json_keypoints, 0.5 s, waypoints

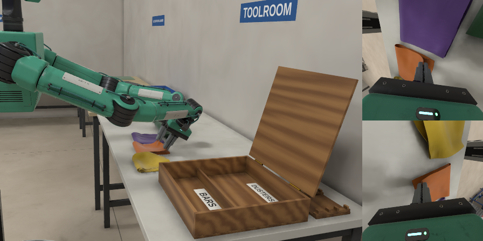R 665 -86 884, -48 17 -86, -87 -2 49, 3. L 656 33 887, -48 -18 -86, 87 0 -49, 2. Base. Camera 291 -1525 1378, 28 93 -24, 96 -28 4
{"right": {"points": [722.9, -106.1, 987.3, 674.7, -85.6, 878.8, 655.0, -86.0, 889.8]}, "left": {"points": [714.3, 54.7, 989.8, 666.1, 32.6, 881.6, 646.7, 32.5, 892.6]}, "base": [0.0, 0.0, 0.000]}

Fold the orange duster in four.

{"right": {"points": [724.5, -106.1, 985.0, 675.5, -85.6, 876.9, 657.1, -85.9, 887.2]}, "left": {"points": [714.5, 54.9, 988.2, 665.9, 32.9, 880.2, 647.4, 32.8, 890.6]}, "base": [-0.1, 0.0, 0.000]}
